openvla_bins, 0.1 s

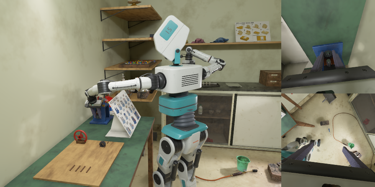R 451 -152 1887, 2 97 24, 81 -16 56, 128. L -363 193 1684, 10 78 62, -98 -2 18, 35. Base. Camera 659, -2 -97 -24

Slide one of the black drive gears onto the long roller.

128 128 128 128 128 128 255 128 128 128 128 128 128 0 128 128 128
